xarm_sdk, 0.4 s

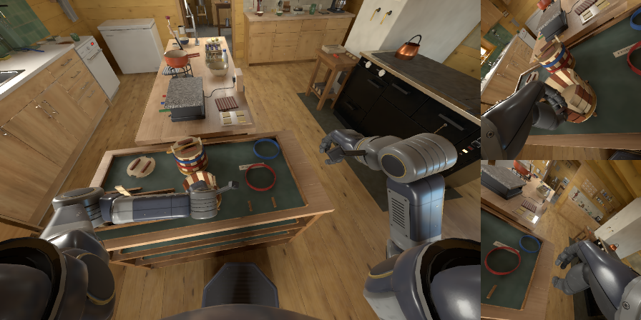R 431 -270 388, 21 0 -98, 98 -1 21, 23, tips 15 28 124, 24 66 125, 7 66 125, -10 40 66, -22 39 59. L 384 137 172, 0 0 -100, -87 -49 0, 5, tips 15 -37 124, 23 -57 125, 6 -57 125, -10 -42 56, -22 -41 51. Base. Head 0 52. Camera 109 0 771, 62 0 -78, 0 -100 0
right.set_servo_cartesian([430.9, -269.6, 387.7, 167.7, -0.3, 89.8])
right.set_gripper_position(201)
right.move_thumb(14.6, 27.9, 124.4)
right.move_index(23.9, 65.6, 125.4)
right.move_middle(6.6, 65.6, 125.2)
right.move_ring(-9.8, 40.2, 65.7)
right.move_little(-21.7, 38.8, 59.3)
left.set_servo_cartesian([384.4, 137.3, 172.0, -179.8, 0.1, -60.4])
left.set_gripper_position(42)
left.move_thumb(14.6, -37.2, 124.5)
left.move_index(23.4, -57.3, 125.0)
left.move_middle(5.8, -56.7, 125.3)
left.move_ring(-10.2, -42.5, 56.0)
left.move_little(-21.7, -41.5, 50.9)
base.move(0.0, 0.0, 0.0)
head.move(0.1, 51.6)

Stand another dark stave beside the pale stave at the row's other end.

right.set_servo_cartesian([430.8, -269.4, 387.7, 167.7, -0.3, 89.8])
right.move_thumb(14.7, 27.8, 124.4)
right.move_index(23.9, 65.7, 125.4)
right.move_middle(6.6, 65.6, 125.1)
right.move_ring(-9.8, 40.9, 65.2)
right.move_little(-21.5, 38.8, 59.3)
left.set_servo_cartesian([391.1, 141.6, 168.1, -175.1, 0.0, -62.1])
left.set_gripper_position(0)
left.move_thumb(15.1, -48.0, 121.2)
left.move_index(22.5, -51.8, 123.1)
left.move_middle(5.4, -50.5, 122.2)
left.move_ring(-10.5, -42.8, 55.9)
left.move_little(-21.3, -41.5, 50.8)
base.move(0.0, 0.1, 0.0)
